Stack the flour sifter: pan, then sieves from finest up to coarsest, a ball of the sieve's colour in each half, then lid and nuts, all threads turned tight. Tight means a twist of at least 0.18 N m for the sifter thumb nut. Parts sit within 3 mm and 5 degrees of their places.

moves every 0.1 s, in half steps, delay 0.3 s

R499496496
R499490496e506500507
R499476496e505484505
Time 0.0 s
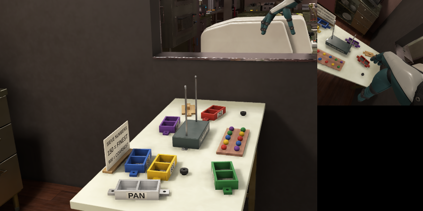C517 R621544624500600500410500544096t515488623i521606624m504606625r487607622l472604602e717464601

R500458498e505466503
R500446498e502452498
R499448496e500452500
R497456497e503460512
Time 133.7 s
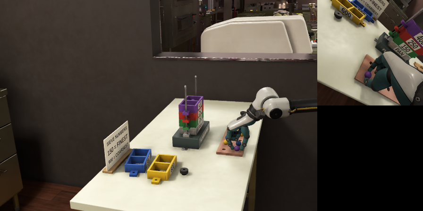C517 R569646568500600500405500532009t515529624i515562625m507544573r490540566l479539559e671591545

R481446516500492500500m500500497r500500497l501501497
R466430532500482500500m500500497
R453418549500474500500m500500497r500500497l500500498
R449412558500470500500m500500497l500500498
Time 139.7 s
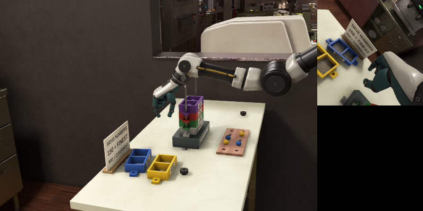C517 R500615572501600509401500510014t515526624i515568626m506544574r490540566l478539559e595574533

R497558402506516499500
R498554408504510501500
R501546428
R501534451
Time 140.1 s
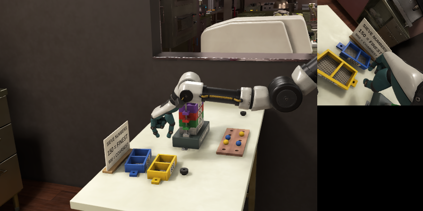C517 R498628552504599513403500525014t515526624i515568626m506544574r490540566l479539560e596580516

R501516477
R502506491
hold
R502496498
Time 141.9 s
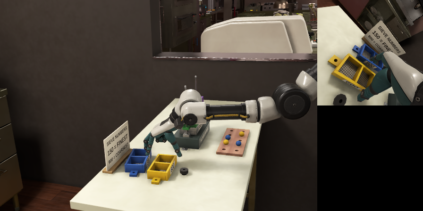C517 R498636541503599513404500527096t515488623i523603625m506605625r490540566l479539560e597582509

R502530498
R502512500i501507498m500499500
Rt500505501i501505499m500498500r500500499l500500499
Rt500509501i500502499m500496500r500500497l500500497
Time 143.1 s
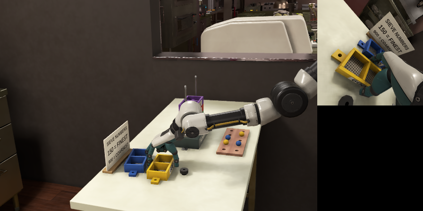C517 R498646541503599513404500527084t514498624i524598626m506596625r490540565l479539559e595580510

hold
Rt500505500i500495500m500495500
hold
Rt500505500m500495500
Rt500504500i500495500m500495500
Rt500504500m500495500
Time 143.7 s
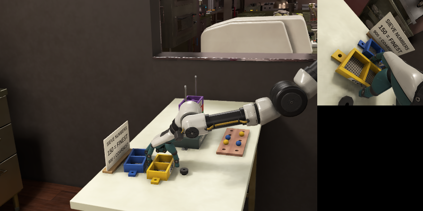C517 R498646541503599513404500527080t515499625i524594626m506594625r490540566l479539560e595580510

Rt500504500i500495500m500495500
Rt500499500i500501500m500499500
Rt500511500i500495500m500495499r500500499l500500499
Rt501524499i499489500m500490499r500500497l501500497
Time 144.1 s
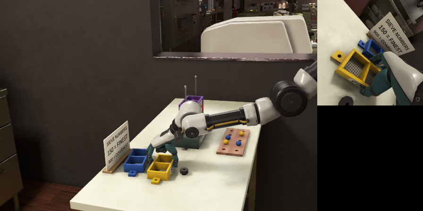C517 R498646541503599513404500527070t515503624i524589625m506589625r490540566l479539560e595580510

Rt502534496i499484499m500485498
R502494498i499484499m500485498r500500497
R504480499t502533495i499482499m500483497r500500497l501500497
R505464503
R512440518t501533495r500500497
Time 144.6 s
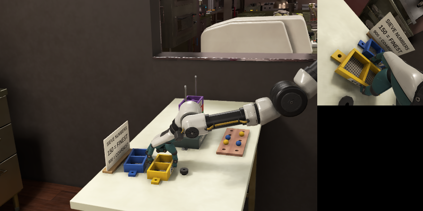C517 R498646541504599513404500527067t516506625i524588625m506588625r490540563l479539557e595580510

R517420533r500500497l500500498
R521404547500498500500
R518398555500496498500r499501497l500501498
R513396561500496498500
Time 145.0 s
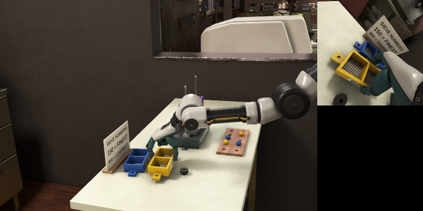C517 R500636545503599514404500527066t515506625i524587625m506588625r491540560l480539554e598583511

R510396563500496500500
R506398564500496500500t502533495r500501499l500501499
R504398565500496500500
R502400567
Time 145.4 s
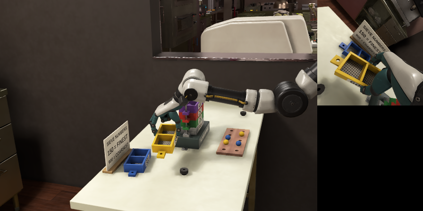C517 R502616557503599513403500525066t515506625i524587625m506588625r490540557l479540552e599582520

R503400569500498500500r500501499l500501499
R503402571500498500500
R508406574
R522418573r499501499
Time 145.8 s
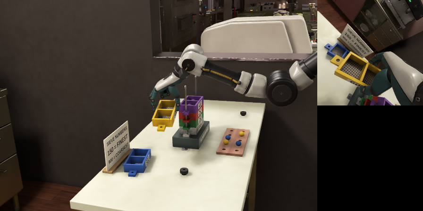C517 R503597571503599513403500523066t515506625i524587625m506588625r490541557l479541551e595574531

R534430570
R540452553
R538468535
R526486515
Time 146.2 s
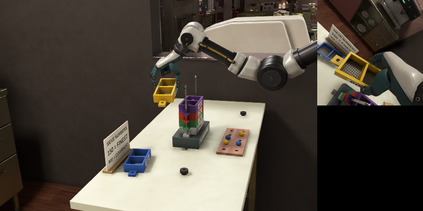C517 R506581586503599513402500522066t515506625i524587625m506588625r490542556l478542550e593565542

R511492504
hold
hold
hold
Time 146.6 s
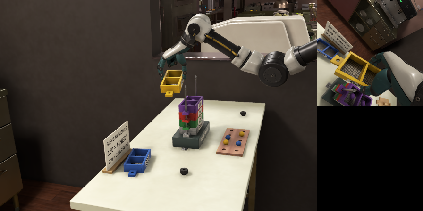C517 R511578591503599513402500522066t515506625i524587625m506588625r490542556l478542550e596565547

R504494499494498501500
R504492501486498503500
R503488503477500507500
R502488502473500508500
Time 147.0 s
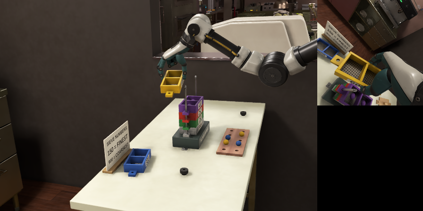C517 R511578591503599512402500521066t515506625i524587625m506588625r490542556l478542550e596565548

R502490502477500507500
R502492500483500506500
hold
R502494498496500501500
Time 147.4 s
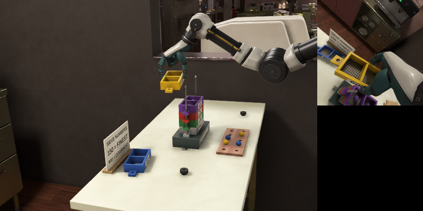C517 R511577591498600496402499521066t515506625i524587625m506588625r490542556l478542550e598562553

hold
R503494497
hold
hold
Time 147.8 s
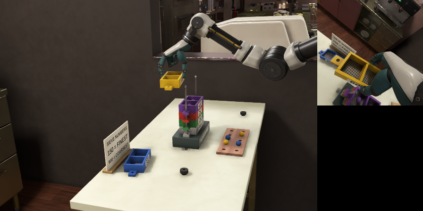C517 R511577591497600492402499521066t515506625i524587625m506588625r489542556l478542550e599561554

B500498495
B498494481
B496490465
Rt503533495r500501500 B496488458
B497490464
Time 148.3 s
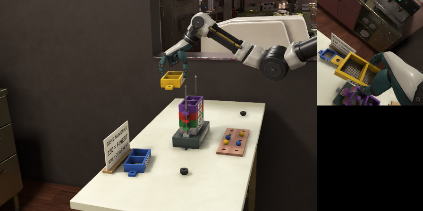C517 R514577595497600492403499523066t515506625i524587625m506588625r490542556l478542550e601562556

B498494480
hold
hold
hold
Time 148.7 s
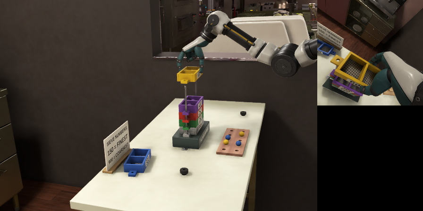C517 R532577614496600492406499533066t516506625i524587625m506587625r490543556l478542550e614562565

hold
hold
hold
hold
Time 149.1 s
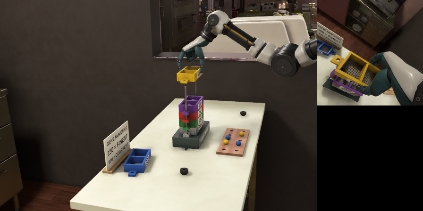C517 R530577611496600492406499533066t516506625i524587625m506587625r490543556l478542550e613562564

hold
hold
hold
R509484477
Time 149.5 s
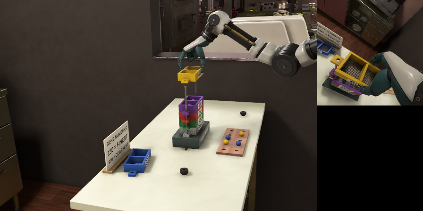C517 R531577612496600492406499533066t516506625i524587625m506587625r490543556l478542550e613562564

R516474453500498500500
R522470423
R524476403500496500500
R519494391
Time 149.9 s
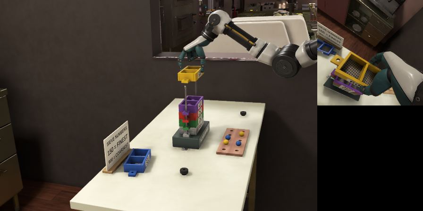C517 R532575608496600492406499533066t516506625i524587625m506587625r490543556l478542550e615564564

R513516391498496500500
R504540397498496500500
R497556402498494500500
R489568414
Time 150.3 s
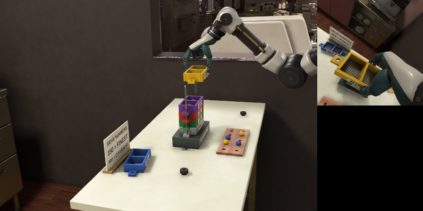C517 R536574589496600493405498531066t516506625i524587625m506587625r490543556l478542550e618574557

R484576426500496500500
R478586435
R473590444500496500500
R469594454
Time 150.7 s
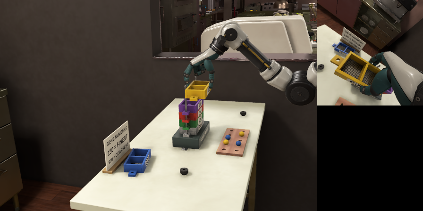C517 R534588571496600492404498528066t516506625i524587625m506587625r490543556l478542550e619585542

R465596463
R463598469
R462596476
R459596480
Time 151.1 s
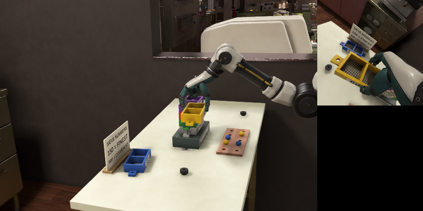C517 R527607562496600491404499526066t516506625i524587625m506587625r490543556l478542550e619590529

R455596483
R455594489
R457590491t501533495m499483498
R466568495500500502500
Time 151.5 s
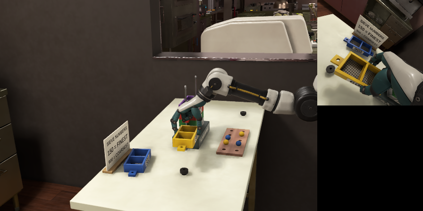C517 R519628558497600492404499526066t516506625i524587625m506587625r490543556l478542550e616589524

R477546497
R487520499
R498504498
hold
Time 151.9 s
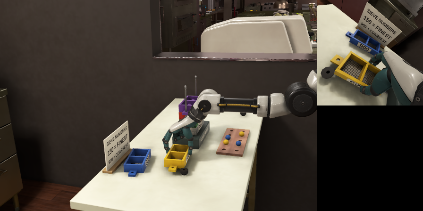C517 R512644557497600491403499526066t516506625i523587625m506587625r490543556l478542550e609584524

hold
hold
hold
B500501500
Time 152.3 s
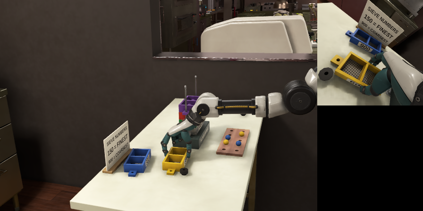C517 R511645557496600492403498526066t516506625i523587625m506587625r490543556l478542550e609584524

B504509500
B511522500
B517533500
B519538500
B517534500
B511522500
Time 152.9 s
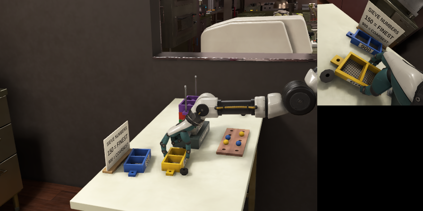C517 R508645553496600491404498526066t515506625i523587625m506587625r490543556l478542550e603584516

hold
hold
hold
hold
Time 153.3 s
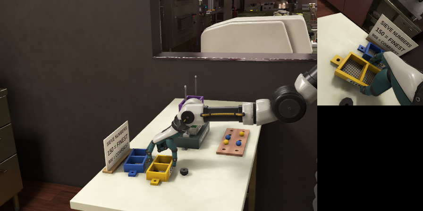C517 R496645539497600492403499526066t516506625i523587625m506587625r490543556l478542550e596584508

hold
hold
hold
Rt500533495
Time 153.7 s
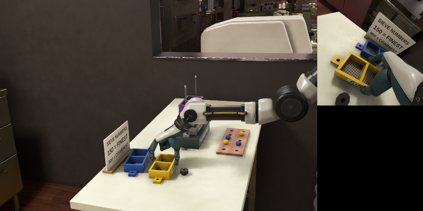C517 R499645543496600491404498526066t515506625i523587625m506587625r490543556l478542550e596584509

hold
hold
hold
R514482507500502500500
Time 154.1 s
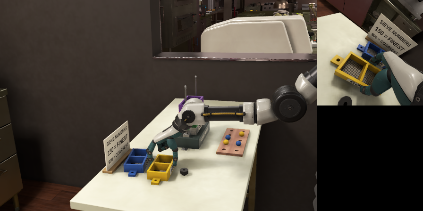C517 R498645541496600492403498526066t515506625i523587625m506587625r490543556l478542550e596584508

R527466519500504500500
R528450533500506500500
R517446533
R500446516
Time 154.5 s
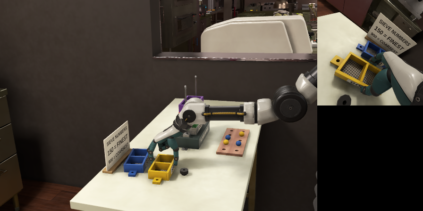C517 R500643543496600492404499527066t514506625i523587625m506587625r490543556l478542550e598586509

R485456497t503533495
R479476478
R481502467
R487534468500496500500
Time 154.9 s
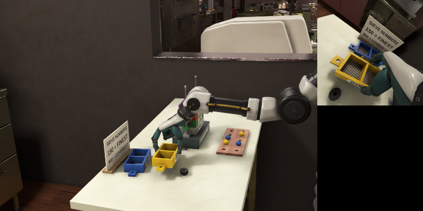C517 R502634548496600491404499529066t514506625i523587625m506587625r490543556l478542550e599585512

R493554477500494502500
R500556490
R501540496
R502518498
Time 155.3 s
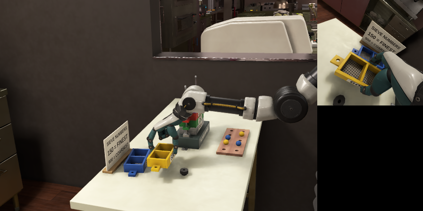C517 R498637543497600491404499528066t515506625i523587625m506587625r490543556l478542550e596584509

hold
hold
hold
hold
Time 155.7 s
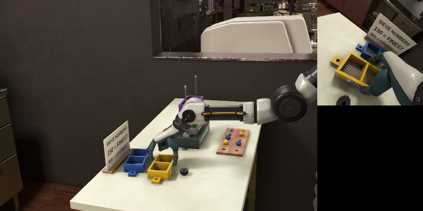C517 R498645542496600491404498526066t515506625i523587625m506587625r490543556l478542550e596584509

R502498498t501517499i500491500m500492499
Rt499500500i500499500m500499500
Rt500498500i500502500m500502500
Rt500496500i500504500m500504500
Rt501491500i500511500m500511500r500499502l500499501
Rt501491500m500510500r501497504l501498505
Rt500494500i500506500m500506500r500499505l500499504
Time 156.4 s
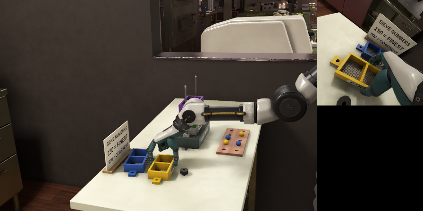C517 R498645542496600491404498527071t514503624i524589625m506589625r490543556l478542550e596584509

Rt500499500r500499503l501498504
R502486498t500501500r500501504l500499504
R502470498l501499504
R500446498504500499500r500501503l500501503
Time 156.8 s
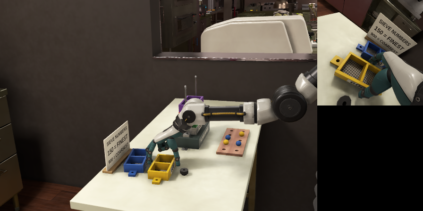C517 R498645542496600491404498526090t515494624i524599626m506599626r490541560l478540554e596584509

R496424499507500496500r500500502l501500502
R488420503511500495500l500500501
R477438509513500495500r500499501
R472470512513498495500
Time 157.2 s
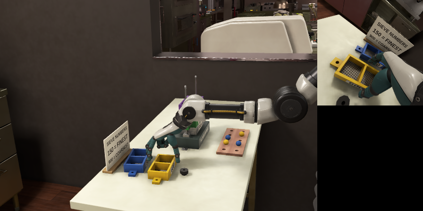C517 R498638542496600493404498527089t515495624i524599626m506598626r490542564l479539559e596584508

R472500512513498495500r500499501
R486522503513500495500
R508532490515502495500
R526530480516500497500
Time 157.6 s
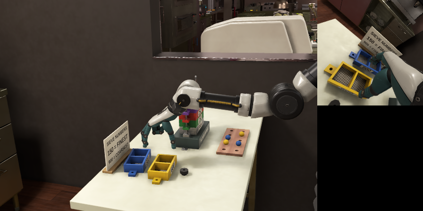C517 R494629544500600501403499526089t515495624i524599626m506598626r490541565l478539559e590578508

R536520476512500497500
R531508481508500498500
R518502488
R505498497
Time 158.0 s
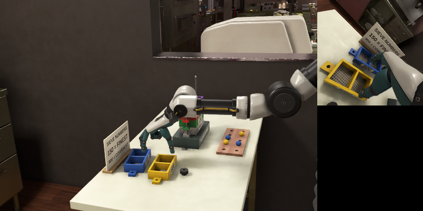C517 R495635543503599511403500526089t515495624i524599626m506598626r490541566l478539559e593582503

hold
hold
R502518498t500501500
R502538498t500509502i500497501m500496500r500500499
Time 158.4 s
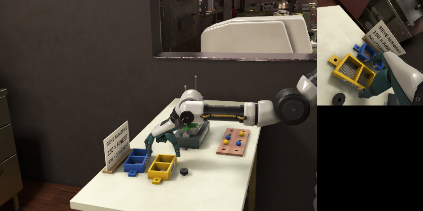C517 R498636541504599513403500526089t515495624i524599626m506598626r490541566l478539559e594584502

R502548498t500502500i500498500m501498500r500500501
R502540498t500511501i500495501m500495500r500500499l501500499
R502524498t501521500i499490501m500490500r500500497l501500497
Rt500502500i500499500m500498500r499500500l501500500
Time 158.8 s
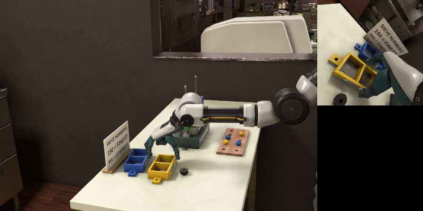C517 R498641541504599513403500526083t515499625i524597626m506597626r490541565l478539559e594583502

Rt500490499i500504499m500504500r500500501l500500501
Rt499486498i501505498m500505499
Rt500491499i500503499r500500501
Rt500502500i500496500m500495500
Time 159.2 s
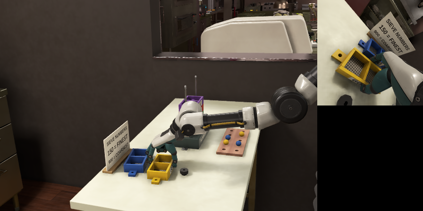C517 R498646541504599513403500526071t515506626i523593626m506593626r490540564l479539558e593583502

Rt500505500i500494500m500495500
Rm500494500
Rt500503500i500495500m500495500
Rt500504500i500494500m500495500
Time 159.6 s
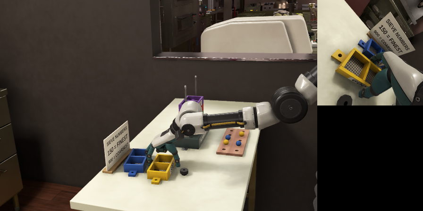C517 R498646541504599513403500526081t515498625i524594625m506594625r490540566l479539559e593583502

Rt500504500m500495500
Rt500504500i500495500m500495500
Rt500505500i500497500m500498500
Rt501518500i499492500m500493499r500500498l500501498
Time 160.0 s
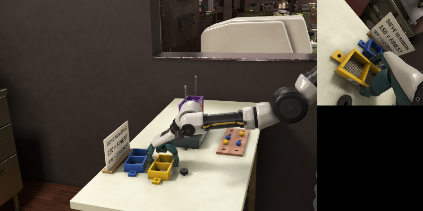C517 R498646541504599513403500526070t515502624i524587625m506587625r490540566l479539559e593583502

Rt501531498i499486500m500488498r500500497l501500497
R502488500500498500500t502534496i499484499m500485497l501500497
R502472500t502534496i499482499m500483497r500500497l501501497
R505450511i499482498r500500497l501500498
R510430528l500500498
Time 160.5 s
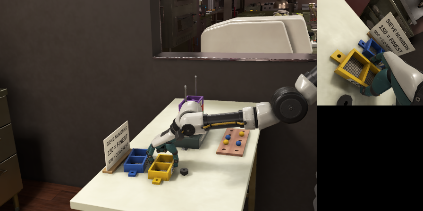C517 R498646541504599513403500526067t515505625i524586626m506586625r490540563l479539557e593583502

R515416548r500500497l500500498
R513408559
R508404564500502500500r500501497l500501498
R504404563
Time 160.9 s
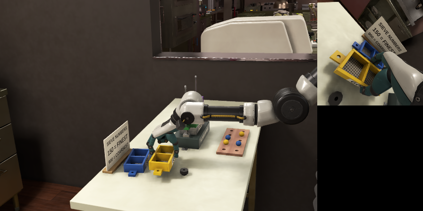C517 R500634547504599513403500525066t515504625i524586625m507586625r490540560l479539554e595584505

R503404561
R501404561502502500500r500501498l500501499
R501402561
R501404561500502500500
